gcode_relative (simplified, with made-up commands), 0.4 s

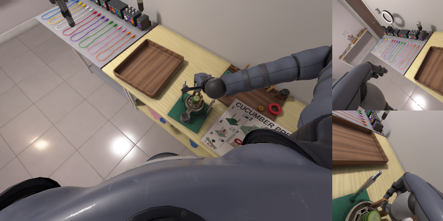R 450 -241 163, 8 -4 -100, 99 -12 8, 0, tips 15 38 123, 17 55 124, 7 45 63, -10 43 56, -22 42 51. L 561 170 524, 1 0 -100, -97 -26 0, 96, tips 15 12 123, 21 -106 124, 4 -106 125, -13 -107 122, -28 -104 102. Base. Head -12 66. Camera 109 -12 753, 40 -8 -91, -21 -98 0

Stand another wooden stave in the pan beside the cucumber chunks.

T1 G91 G1 X-6.5 Y0.9 Z-2.0
